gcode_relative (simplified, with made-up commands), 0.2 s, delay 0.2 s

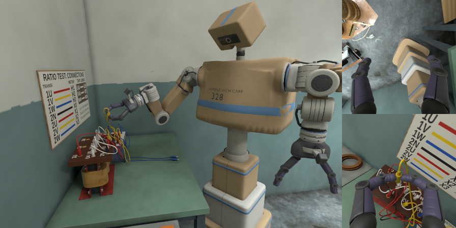R 508 -374 334, 91 -25 -34, -13 -93 34, 7, tips 0 -13 129, 0 10 130. L 251 331 182, 0 0 -100, 47 -88 0, 126, tips 0 75 146, 0 -74 147. Base. Camera 880 400 531, -69 -69 -23, -70 71 -3

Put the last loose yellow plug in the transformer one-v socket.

T1 G91 G1 X-0.3 Y-18.0 Z2.7 A7.2 B1.8 C-7.2 S0.0
T2 G91 G1 X0.2 Y0.3 Z-0.2
